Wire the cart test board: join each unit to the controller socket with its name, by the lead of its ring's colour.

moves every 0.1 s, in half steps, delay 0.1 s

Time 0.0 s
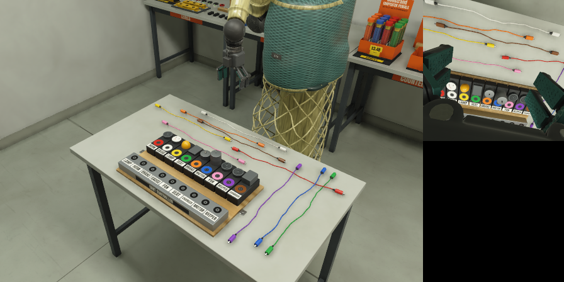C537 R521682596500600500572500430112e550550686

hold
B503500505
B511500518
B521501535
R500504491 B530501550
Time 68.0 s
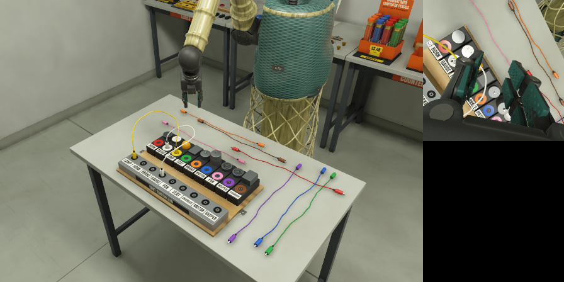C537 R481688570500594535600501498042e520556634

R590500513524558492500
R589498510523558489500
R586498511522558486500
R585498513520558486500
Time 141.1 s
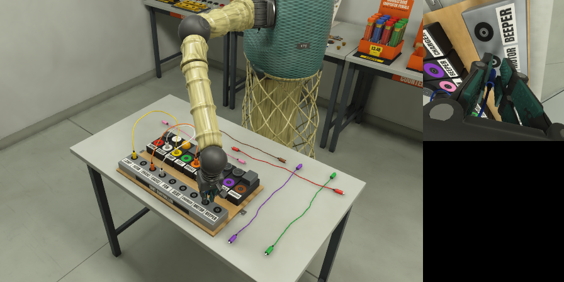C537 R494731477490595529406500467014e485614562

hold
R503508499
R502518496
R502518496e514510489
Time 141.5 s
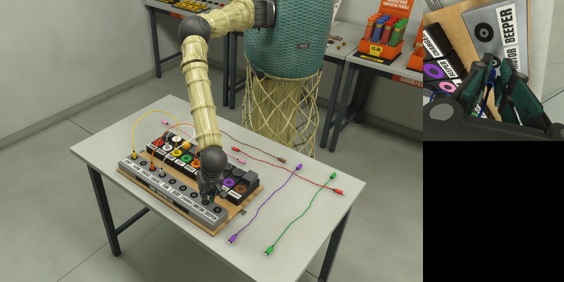C537 R494732477490595529406500467014e485614562

R501510498e511504492
R503506499
R501508503
R502512501
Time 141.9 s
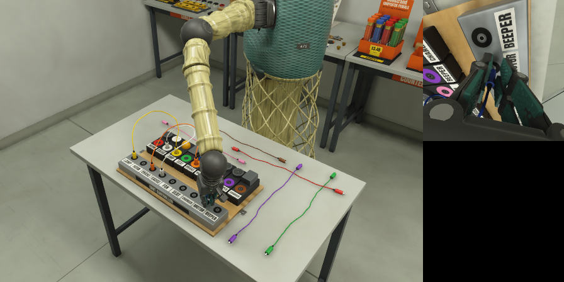C537 R494735476490595529406500467014e487616560

R501518503
R501520503
R501524503
R499526502
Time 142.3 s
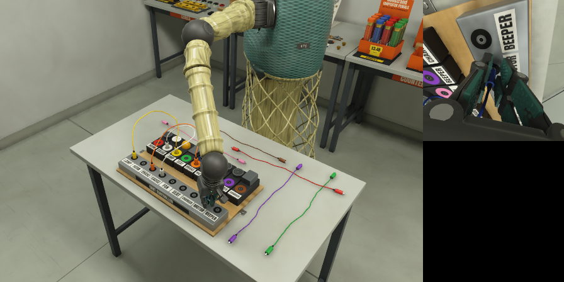C537 R494736476489595529406499467014e488617560

R499528502
R501530503
R501524503
R501510503
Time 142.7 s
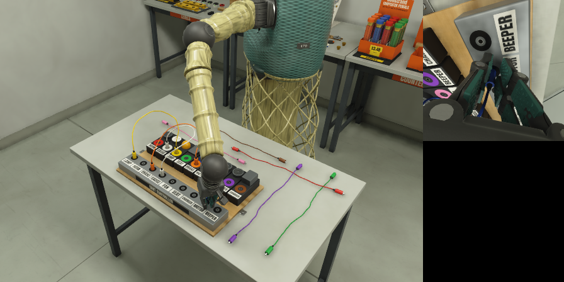C537 R494738476489595530406499467014e488619559

R499500502
R499498502
hold
R502498501
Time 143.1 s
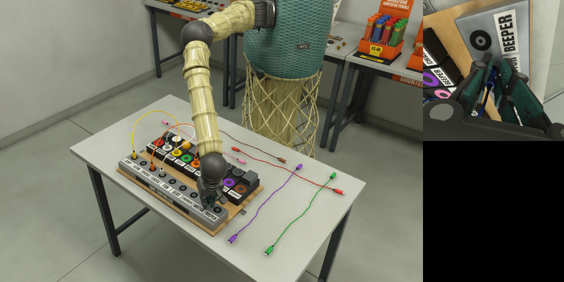C537 R494738476490595529406500467014e487618560

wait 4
R503498499
hold
hold
R503498499500500500515
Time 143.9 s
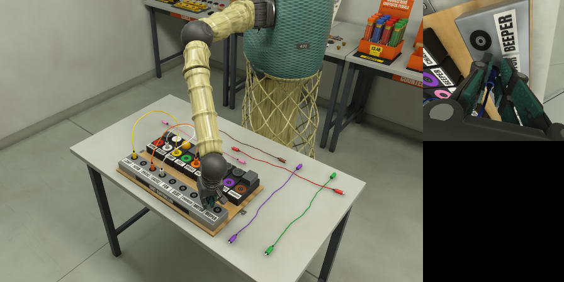C537 R494738476489595529406500467014e487618560

hold
hold
R502500501
R502480501
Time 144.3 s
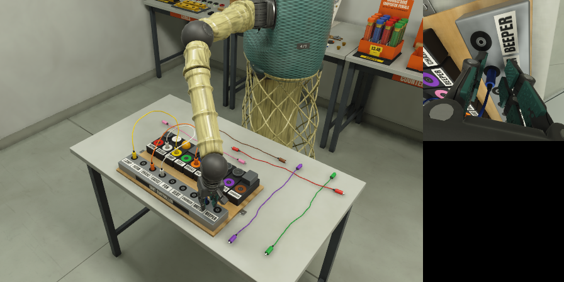C537 R495737476489595529406500467030e487618560

R500444500
R500408500
R501386503
R502378501
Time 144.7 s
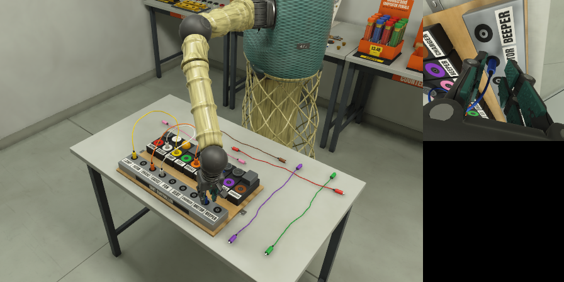C537 R494727476489595529406500467030e485611562

R502384501503500499500
R502400501e498446517
R502420501
R503448499
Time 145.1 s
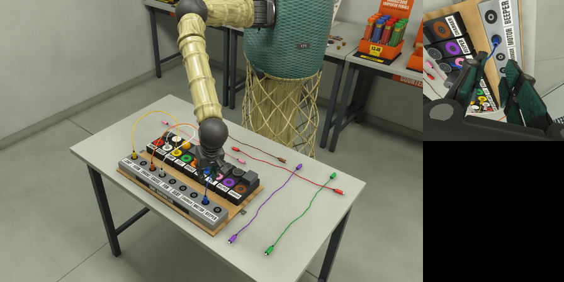C537 R494703476490595529406500467030e483597567

R500478500
R500496500
hold
hold
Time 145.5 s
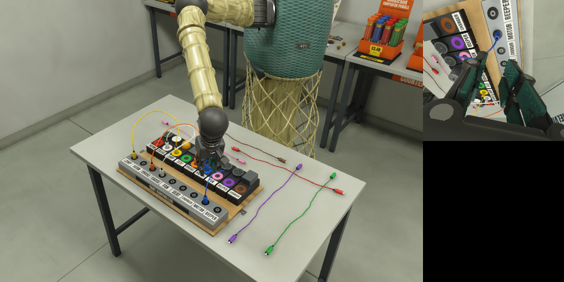C537 R494696476490595529406500467030e483594568

hold
hold
hold
R502500501
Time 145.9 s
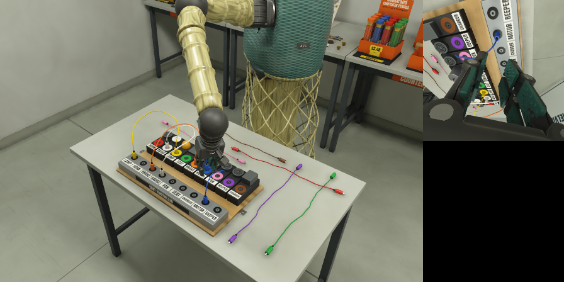C537 R495696476490595530406500467030e483594568

hold
hold
hold
B498500495
B492500481
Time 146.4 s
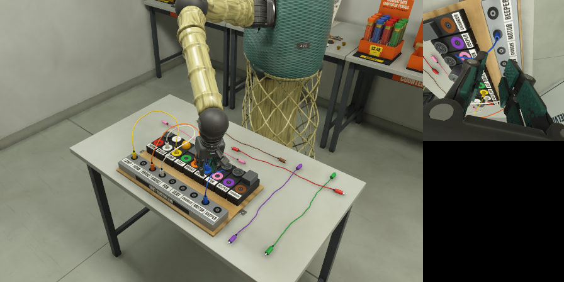C537 R494696476490595530406500467030e483594568

R497498505 B485500463
R492494512 B481501451
B481501449
B484501460
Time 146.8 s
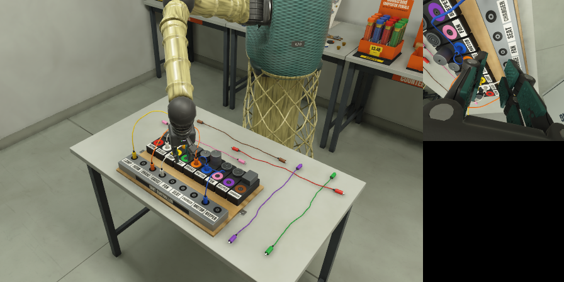C537 R468696498493595531402500478030e470594586

B490500477
R513502491
R516498490
hold
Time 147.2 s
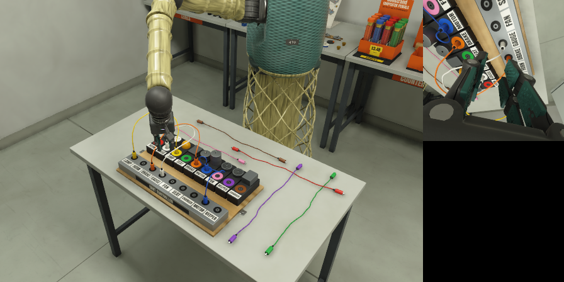C537 R457696509496595531401501484030e462594601

hold
hold
hold
hold
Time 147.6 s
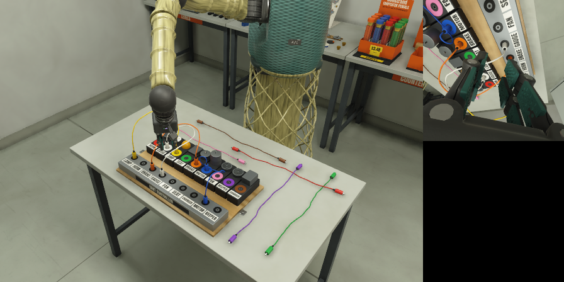C537 R458695509495595531401500484030e462594601

hold
hold
R505492507500502500500
R495480529500508500500
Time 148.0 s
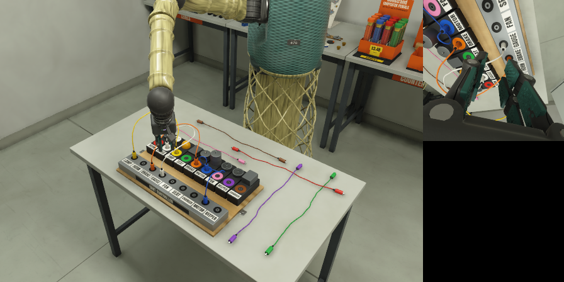C537 R458696508495595531401500484030e462594601

R484470555500518500500
R480472586498530499500
R477484609497538501500
R477492616497542501500
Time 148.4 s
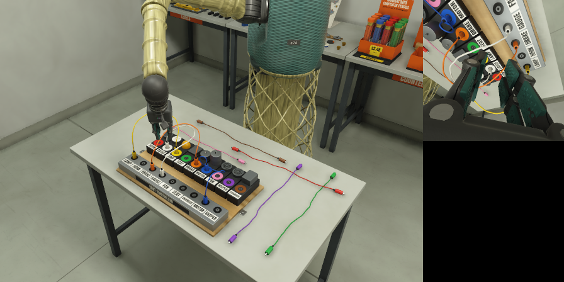C537 R454691523501595530400500501030e454588612

R478494612497546501512
R477498609495550502500e437480618
R476498607492550503500e441486625
R478494599492546503500e449492622
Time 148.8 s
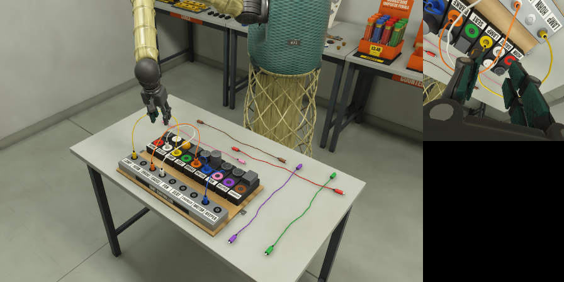C537 R449691546509597524406500535042e439582636

R484494588491542505500e452506619
R487494576492538507500e455522614
R489496564492534507500e465522599
R490496557492530507500
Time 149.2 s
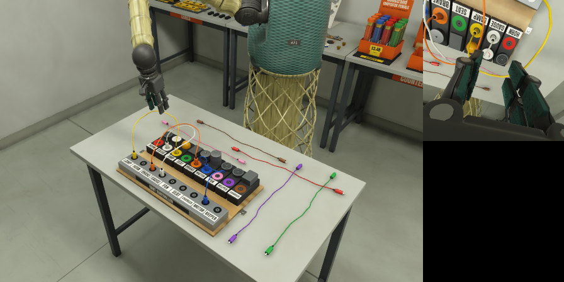C537 R445690564511598514421500561042e427584663

R491496554494526508500
R496496545496522507500e496492554
R499496533497516505500e506476534
R501498525497512505500e512466521
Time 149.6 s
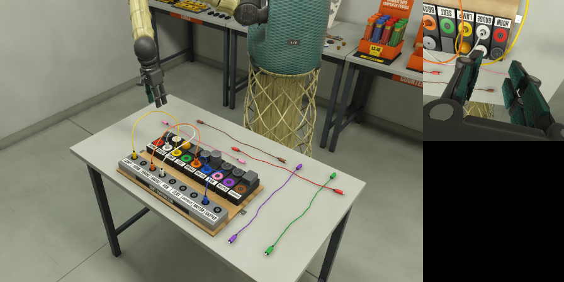C537 R443690575508599507434500575042e424585679

R502498523497512505500e518456513
R502496523497512505500e540420495
R500496527497512505500e562390477
R499494524496514507500e559404480
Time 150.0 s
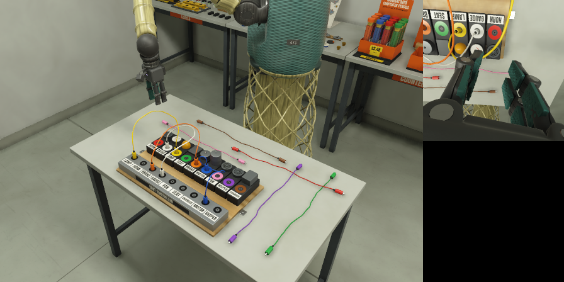C537 R442690580505600503441500581042e429574682

R498496526496516507500e550424489
R496498540493520510500e563416486
R493500555492526516500e580404482
R492502561491530518500e583410481
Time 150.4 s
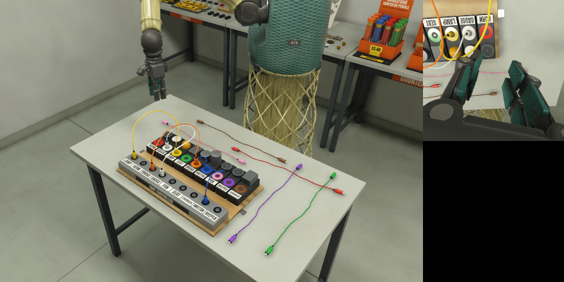C537 R441689588498600499453500588042e442553678

R496506558493530519500
R497508556494530522500
R499510555496530522500
R501510543497524519500
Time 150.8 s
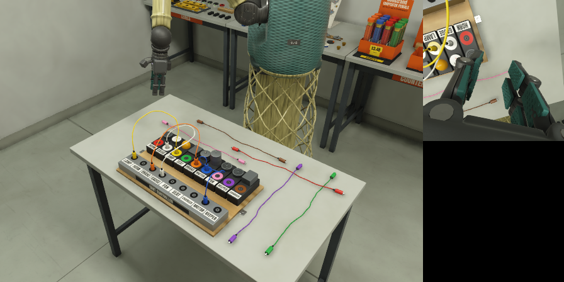C537 R439691601483598495475501597042e461536671

R502510528497516514500
R501510521499512511500
R499510520500512509500
R499510520499512511500
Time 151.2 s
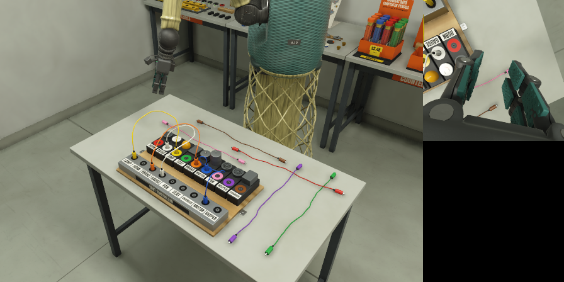C537 R439693607472596496487500599042e481528651

R502508519499510511500
R503508517501510512500
R504508520499512511500e638550352
R504514520502512510500e641574349
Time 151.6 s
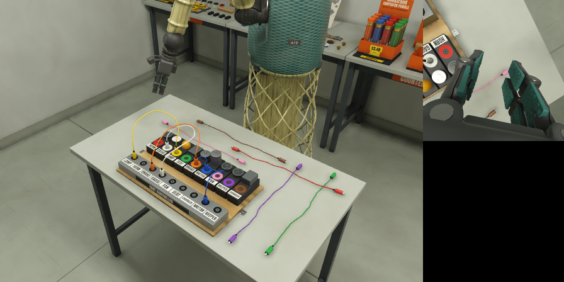C537 R439695612464593498496500600042e504530625

R503516517501512512500e632592362
R503516517501514512500e608594388
R501514516502514514500e584584416
R502516519502512514500e569578432
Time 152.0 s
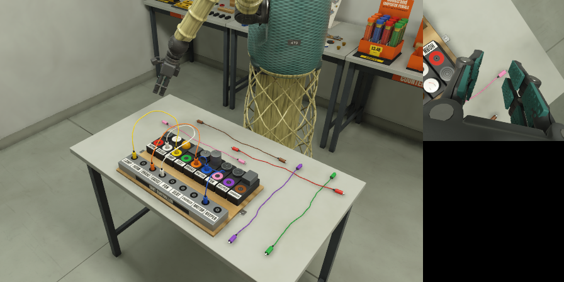C537 R440698615457590502506500600042e532548597

R501518521500512513500
R502520519502514514500
R504528520504518520500
R506538523506522525500
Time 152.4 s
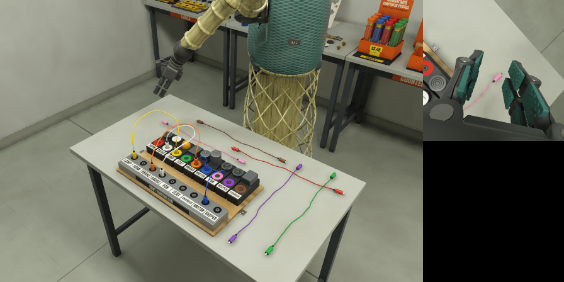C537 R440703619448585508516500599042e546565583

R508546524508526529500
R506556523512530535500
R507568521515532538500
R509578518518534540500
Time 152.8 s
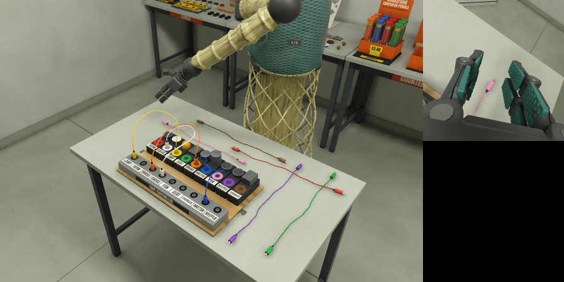C537 R441714624433570526536500593042e564595571

R510586512521536539500e530638484
R510592507523534538500e483608485
R508592502523528534500e447584485
R504582497519520525500e448572488
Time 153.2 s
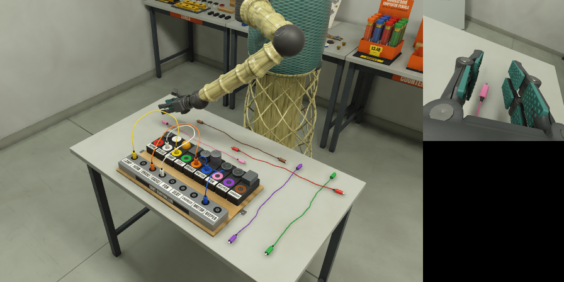C537 R443733626427543553559500581042e570625567

R503568499513512515500e465566494
R504540500505506507500
R504514502
R500500500
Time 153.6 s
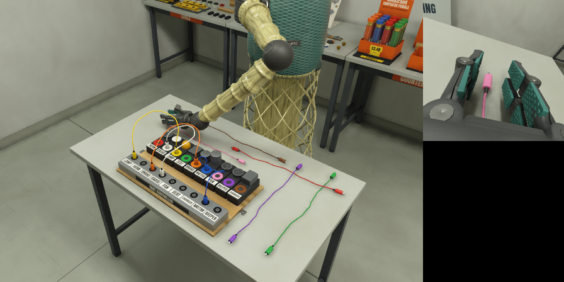C537 R443745626428530562565500576042e562638565

hold
hold
hold
R500500500
R498500499
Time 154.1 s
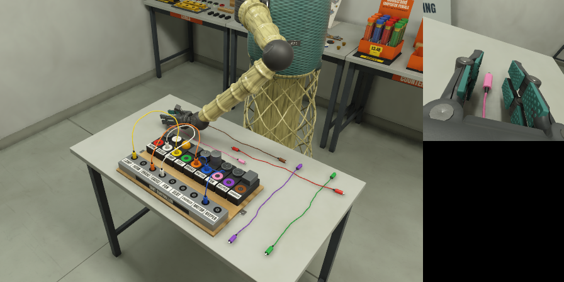C537 R443745626428531562565500576042e562638565

hold
hold
hold
R500500500
R499504502
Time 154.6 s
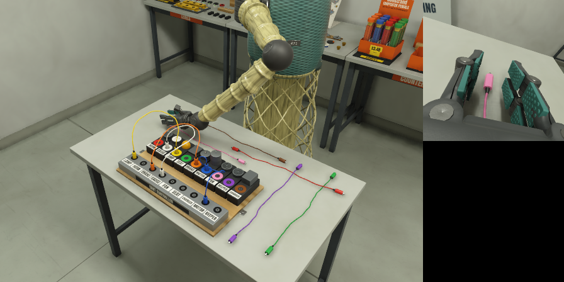C537 R443745626428531562565500576042e561638565

R498510504500498500485
R499512502
R499510502
R498510504
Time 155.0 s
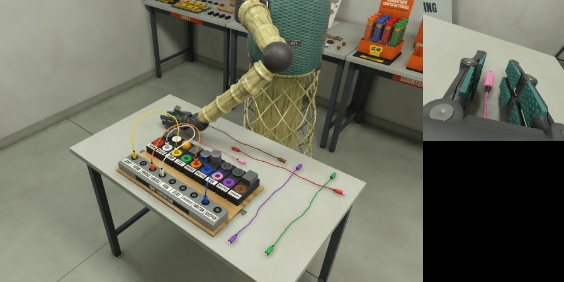C537 R443747626427531561564500576026e562640565

R498510504
R498510504
R498510504
R497508505
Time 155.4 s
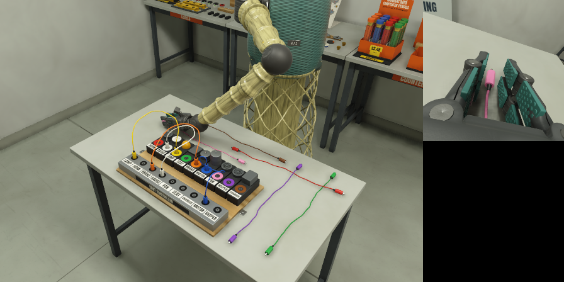C537 R442749627427531561564500576027e561642565

R496508504
R496508504
R496508507
R500500500
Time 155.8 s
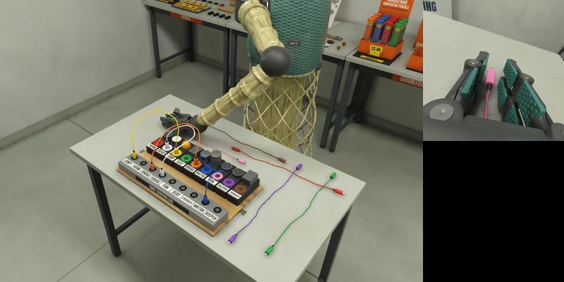C537 R441751628427531561564500576027e560644565

hold
R500500500
hold
hold
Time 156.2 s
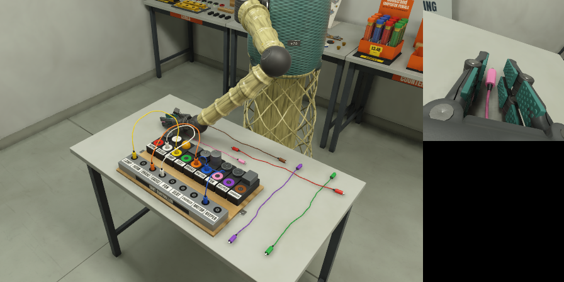C537 R441751628427531561564500577027e560644565

hold
R500498500
R500498500500502500473
hold
R500498500500500500500
